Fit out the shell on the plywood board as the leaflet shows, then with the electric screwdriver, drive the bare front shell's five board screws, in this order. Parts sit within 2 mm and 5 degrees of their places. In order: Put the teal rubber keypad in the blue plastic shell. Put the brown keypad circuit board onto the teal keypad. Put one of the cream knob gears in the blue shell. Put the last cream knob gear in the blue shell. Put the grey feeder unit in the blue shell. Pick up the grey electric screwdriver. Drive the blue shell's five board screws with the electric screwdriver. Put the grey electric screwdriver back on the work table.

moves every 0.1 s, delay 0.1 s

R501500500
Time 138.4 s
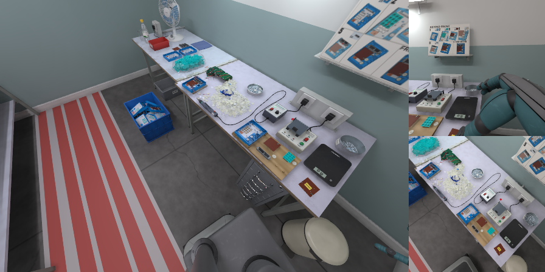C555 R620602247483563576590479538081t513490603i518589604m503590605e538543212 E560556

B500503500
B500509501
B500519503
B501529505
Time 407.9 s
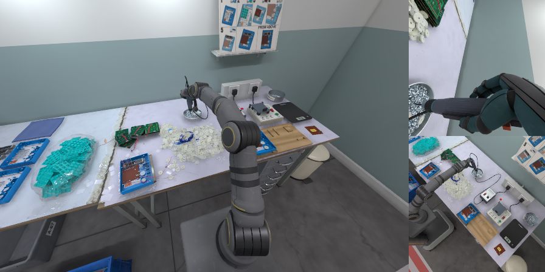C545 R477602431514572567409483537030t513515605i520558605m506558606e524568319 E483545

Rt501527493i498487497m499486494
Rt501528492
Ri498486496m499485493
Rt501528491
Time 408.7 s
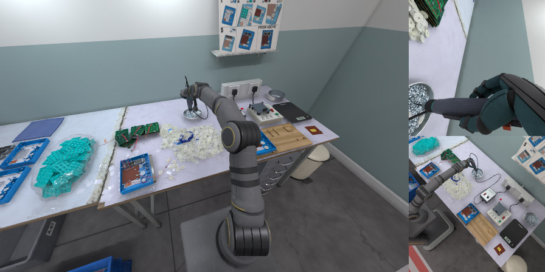C545 R477602431514572567409483537030t513515605i521558605m505558605e524568319 E483545

R500494504498500500500
R501489507496500500500t500526493i498488497m499487495
R501485511493500501500t500524494m499488495
R501483512492500501500t500523494i498489497
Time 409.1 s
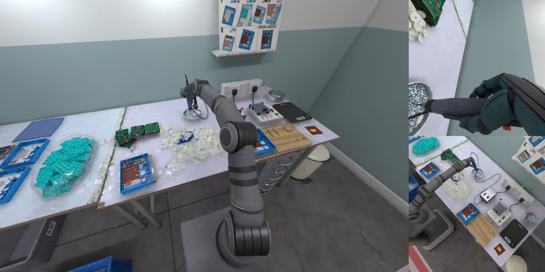C545 R477600433514574565409485538030t513515605i521558606m505558605e523570320 E483545

R501483512492500501500
R501487508t500522495m500489496e468559528
R502493503498500500500t500521495i499490497e473548519
Re486527510
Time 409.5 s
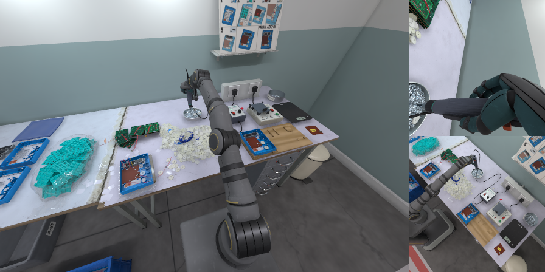C545 R477596436514580558409487539030t512515605i520558605m504558605e516584329 E483545

R502496499t501521495
hold
hold
R501498500500500500500
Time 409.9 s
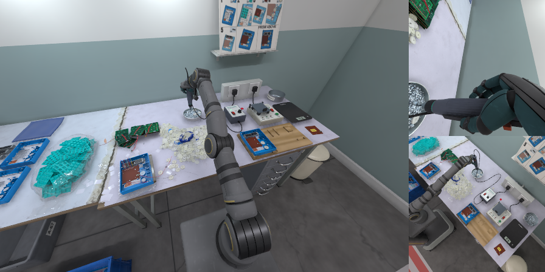C545 R477595436514580559409487539030t512515605i521558605m505558605e512592331 E483545

hold
R501498499
hold
hold
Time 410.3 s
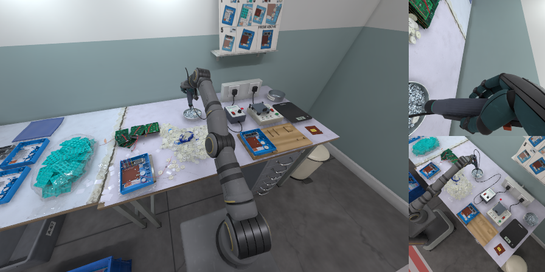C545 R477595436514580558409487539030t512515605i521558605m505558605e513591331 E483545

hold
R501500501e513478492
R502503498501500501500e524458485
R502504494
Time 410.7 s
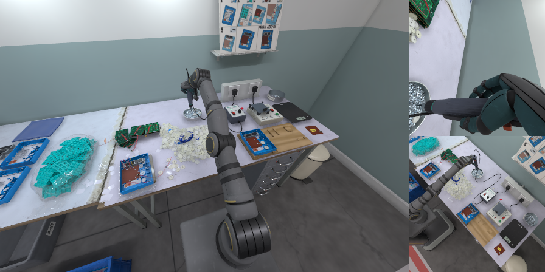C545 R478596437514580558409487539030t512515605i521558605m505558605e513590331 E483545

R503506492502500501500
R504507494
R503507495502500501500
R502507495
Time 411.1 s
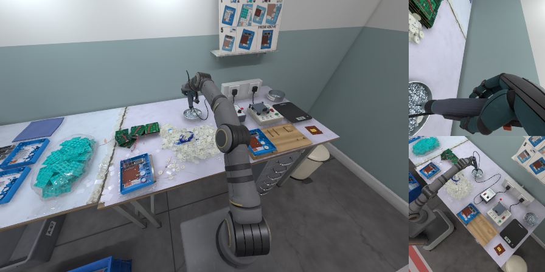C545 R478598435513579560409486539030t512515605i521558605m505558605e521577325 E483545

R502506496
R502504497
hold
hold
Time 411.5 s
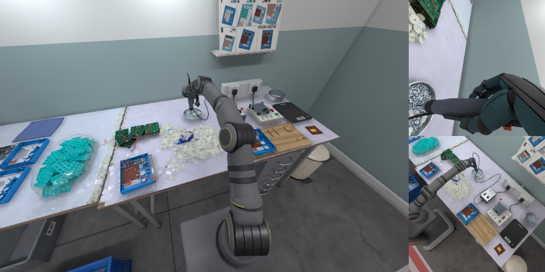C545 R479601433512578561409485539030t512515605i521558605m505558605e523574323 E483545

Rt502521496i497490498
hold
hold
hold
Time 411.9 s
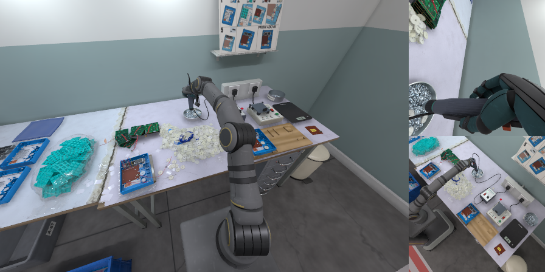C545 R479601433512579561409485539030t513515605i520558606m504558605e523573323 E483545

hold
hold
hold
hold
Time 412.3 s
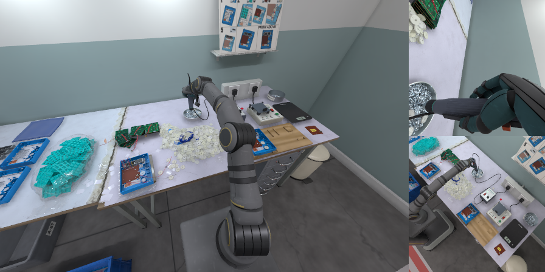C545 R479601433512579561409485539030t513515605i520558606m504558605e523573323 E483545

hold
hold
hold
hold
Rt500521495m501490496
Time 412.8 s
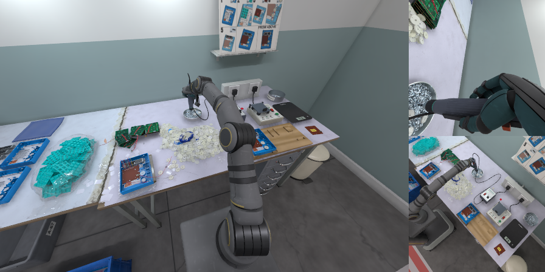C545 R479601433512579561409485539030t513515605i520558606m504558605e523573323 E483545

R500499499501500501500
hold
hold
R501498500500500500500
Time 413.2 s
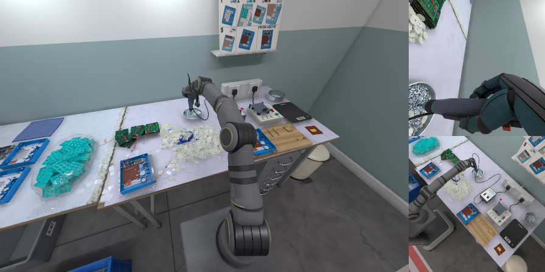C545 R479601433512578561409484538031t513515605i520558606m506558605e524573323 E483545

hold
hold
hold
hold
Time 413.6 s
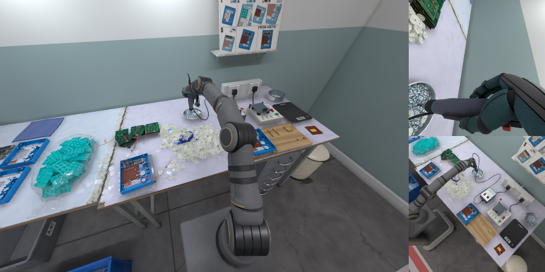C545 R479601433512578561409484538031t513515605i520558606m506558605e524573323 E483545

hold
hold
hold
hold
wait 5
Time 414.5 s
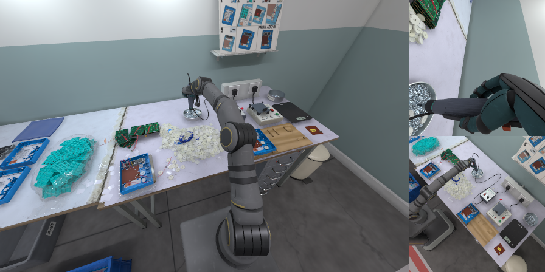C545 R479601433512578561409484538031t513515605i520558606m506558605e524573323 E483545

hold
hold
hold
hold
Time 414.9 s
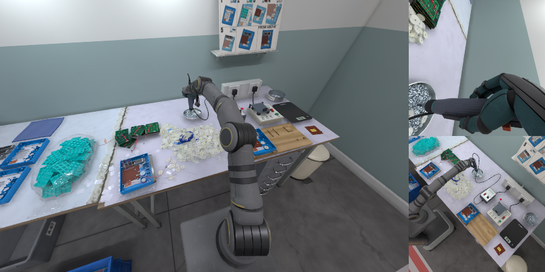C545 R479601433512578561409484538031t513515605i520558606m506558605e524573323 E483545

hold
hold
hold
R502488496t499520495i499490497m499491496
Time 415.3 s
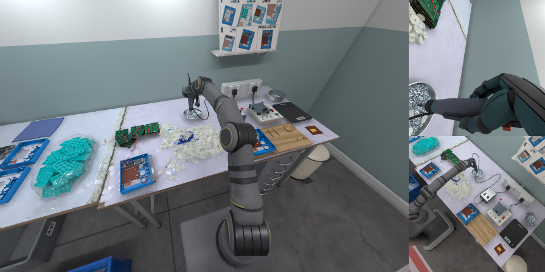C545 R479601433512578561409484538031t513515605i520558606m506558605e524573323 E483545

R505478492t499519496i499491498
R510469486t499518496
R514468481t500518496i499492498m500491497
R521466473
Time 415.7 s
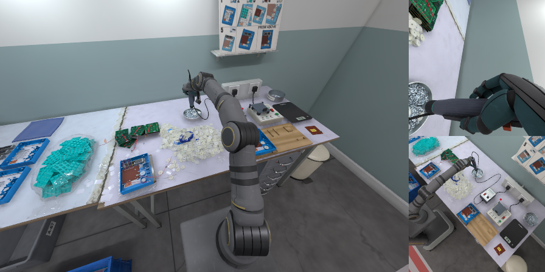C545 R481594430512578561409484538031t512515605i520558606m505558605e525571321 E483545

R528465466m500492497
R538469461499500500500
R544476460498500499500
R550487460497500499500t501517497
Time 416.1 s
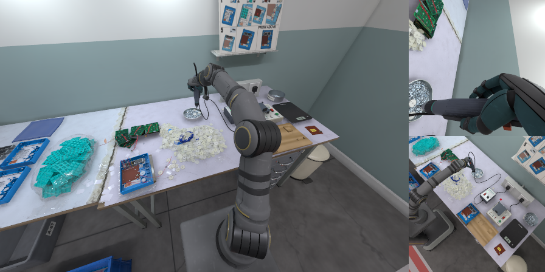C545 R491583419512578561409484538031t512515605i520558606m505558605e531560310 E483545

R554494461496499499500
R557499462495499499500
R557500463495499499500
R557500463495500499500
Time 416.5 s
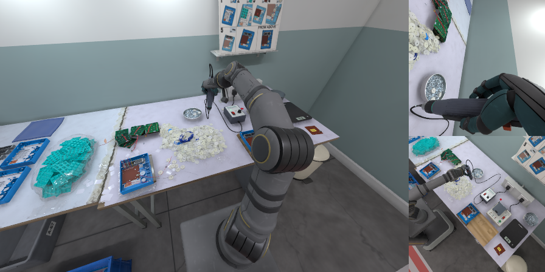C545 R509581406513580558409487538031t512515605i520558606m505558605e536553295 E483545

R557500462496500499500
R557500462496500499500
R557500462496500498500t501517497
R557500463495500499500
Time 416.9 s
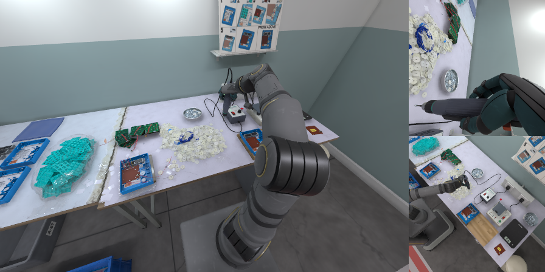C545 R529582392514583555408489539031t512515605i520558606m505558605e533549283 E483545

R558500463495500499500
R558500463495500499500t502517497
R557501463496499499500
R555504464496499499500
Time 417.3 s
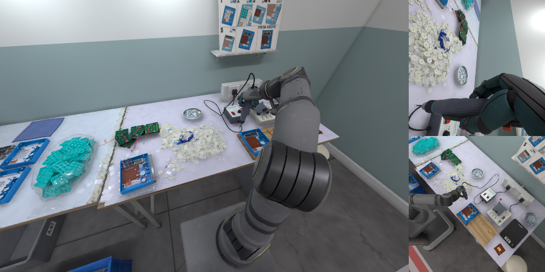C545 R548582379515585550408493539031t512514605i520558606m505558605e531548279 E483545

R551508467496500499500
R539517475496500499500
R526525483
R512527492
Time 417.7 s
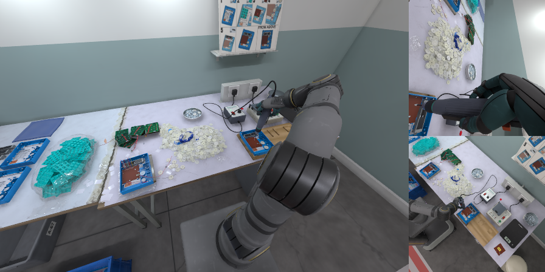C545 R564586368515587547408495539031t513514605i520558606m505558605e533548278 E483545

R505524497
R501519499
R500515500
R500509500
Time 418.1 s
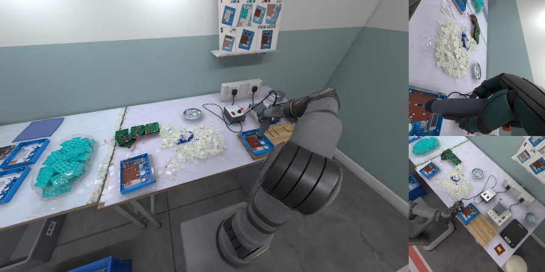C545 R566595367515587546408496539031t513514605i520558606m505558605e534548278 E483545

hold
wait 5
R499499501
Rt500517497
hold
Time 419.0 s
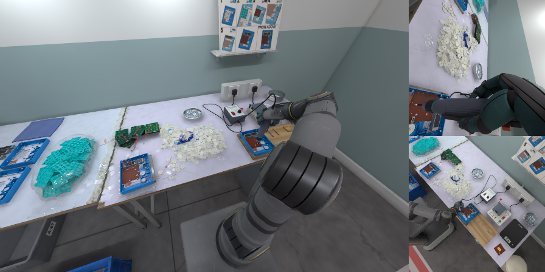C545 R566596367516587546408496539031t513514605i520558606m505558605e534548278 E483545

hold
hold
R499498500499500499500
R498498501498500499500
R497498501497500498500
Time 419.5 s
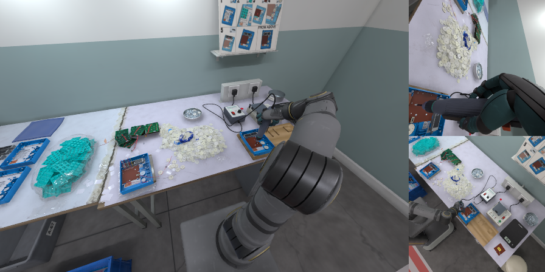C545 R566596367516587546408496539031t513514605i520558606m505558605e534548278 E483545

hold
R498499501498500499500
hold
hold
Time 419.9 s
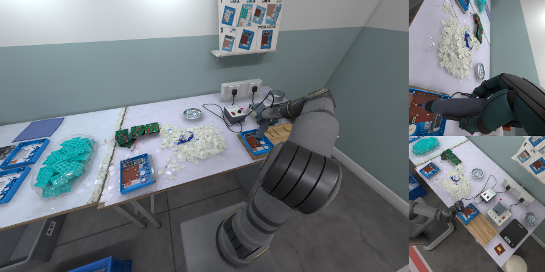C545 R565596367517588544408499539031t513514605i520558606m505558605e534548279 E483545

R500499500
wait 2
R500500499
R500500498
R500500498
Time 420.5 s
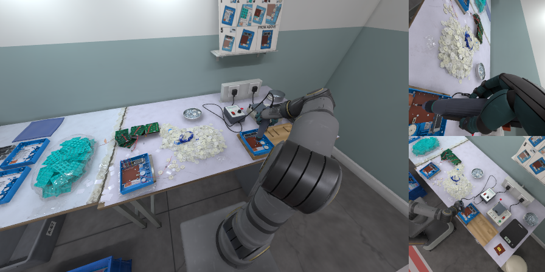C545 R565596367517589543408499539031t513514605i520558606m505558605e534549279 E483545

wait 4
R499499500
R499499499
hold
hold
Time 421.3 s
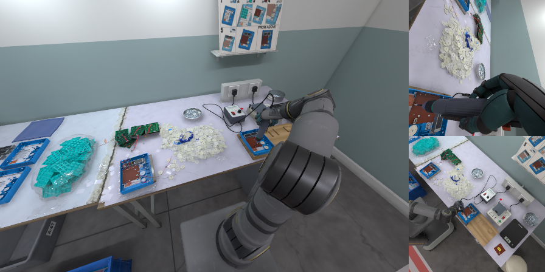C545 R565597367517589543408499539031t513514605i520558606m505558605e533548278 E483545

hold
hold
hold
R500499501
hold
hold
R500499501
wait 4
R500500500
hold
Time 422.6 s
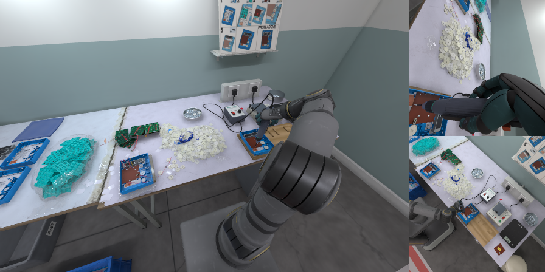C545 R565597367517589543408499539031t513514605i520558606m505558605e533548278 E483545

R499501500
R499501500
R499501500
R500501500
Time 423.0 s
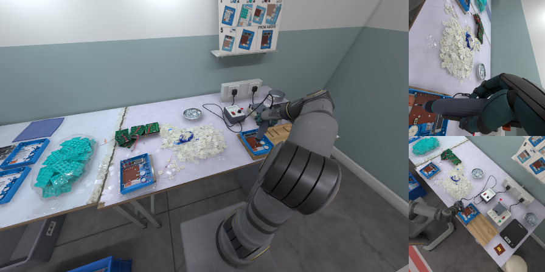C545 R565597367517589543408499539031t513514605i520558606m505558605e533548278 E483545

hold
R500501501
R500501501
R500502501
hold
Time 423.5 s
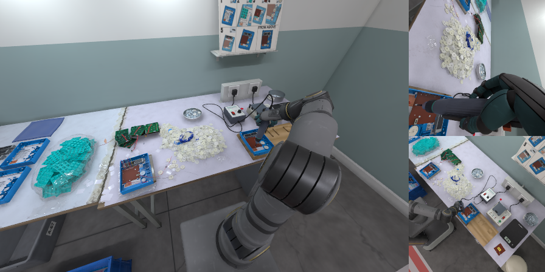C545 R565598367517589543408499539031t512514605i520558606m505558605e533548278 E483545

R500502500
R500503500
hold
R501503501
R501503501
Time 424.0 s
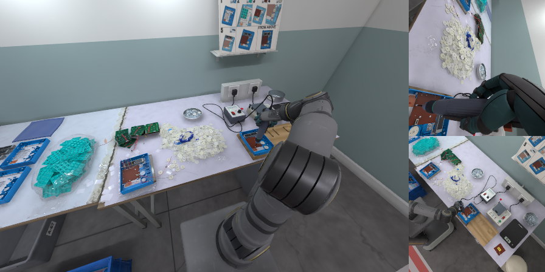C545 R565598367517588543408499539031t512514605i520558605m505558605e533548279 E483545

R501504501
R500504501
hold
hold
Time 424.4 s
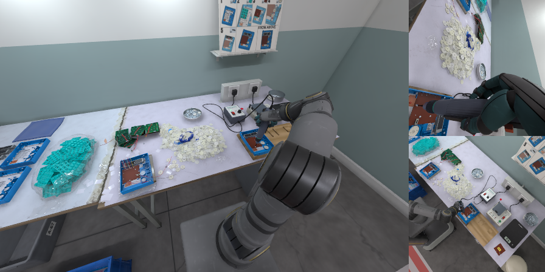C545 R565598367517588544408499539030t510514605i520557605m505558605e533548279 E483545

R501503502t504517497i498492498m501493498
R501501502
R501500502
R500500501
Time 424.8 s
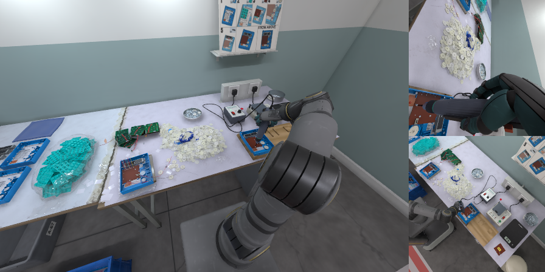C545 R565598367517588543408499539031t511514605i520558605m505558605e533548279 E483545

hold
hold
R500500501
hold
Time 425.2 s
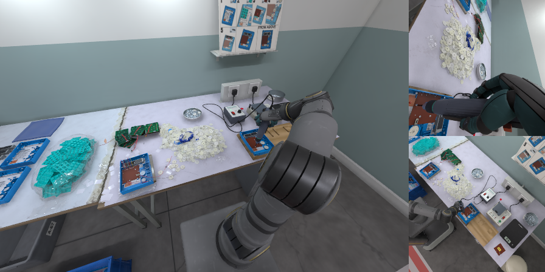C545 R565598367517589543408499539031t512514605i520558605m506558605e533548279 E483545

hold
Rt503514497i499493498m500494498
Rt503512498i499495499m500495499
Rt502511498m500496499
Rt501510499i499496499
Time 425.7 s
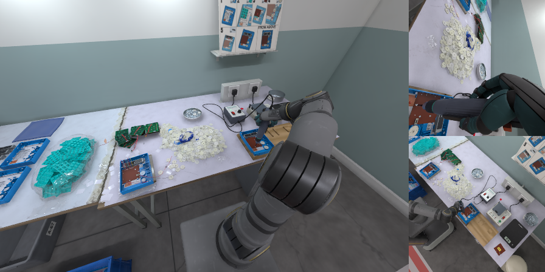C545 R565598367517589543408499539032t513514605i520558605m506558605e533548279 E483545

R500500500502500499500t501509499m500497499
R500500500504500498500t501508499
R500501500506500498500i500496499
R500501500506500497500
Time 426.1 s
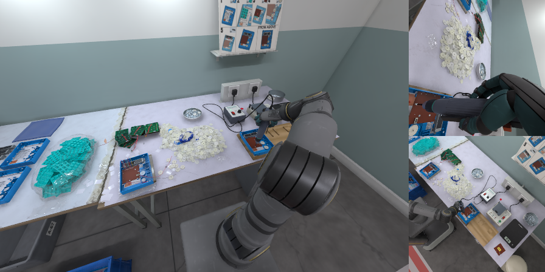C545 R565598367518588545408499539033t513513605i520559605m505559605e533548278 E483545

R499501500505500498500t501508499
R499500500504500498500
hold
hold
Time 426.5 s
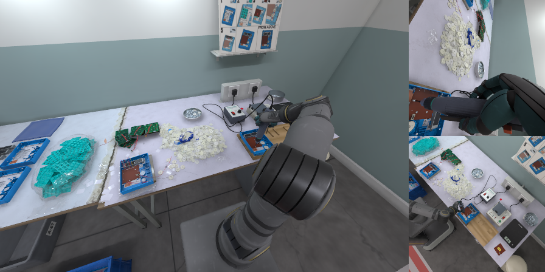C545 R565598367521584550408499539033t513513605i521559605m505559605e530548277 E483545

hold
R501500502t501510499
R502500503499500501500t501516497i499493499m500494498
R502500503498500502500t502522495i498490498m500491497
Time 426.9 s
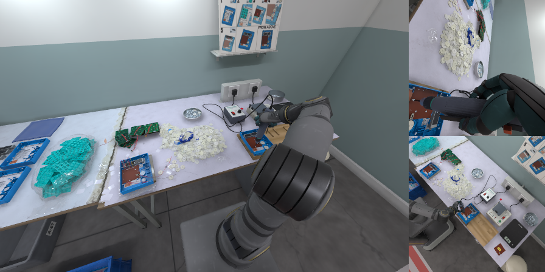C545 R565598367521583551408499539033t513513605i521559605m505559605e530548276 E483545

R502500503t502523495i498489498m500490497
R501499502499500501500t502521495i498489497
hold
hold
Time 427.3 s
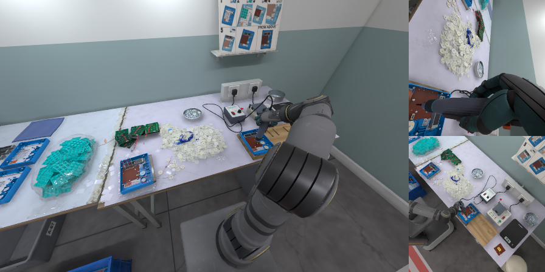C545 R566598368519585549408498539031t513516605i521559606m506559606e532548277 E483545

hold
hold
hold
hold
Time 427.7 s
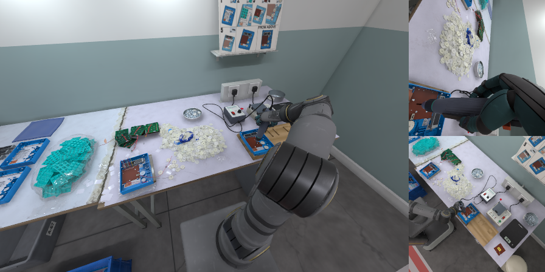C545 R566598368519585549408498539030t514515605i521559606m506559606e532548277 E483545

hold
hold
hold
hold
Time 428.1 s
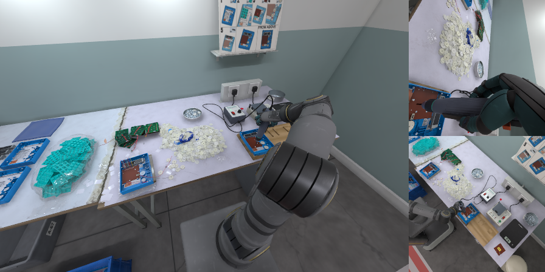C545 R566598368519585549408498539030t514515605i521559606m506559606e532548277 E483545

hold
hold
hold
hold
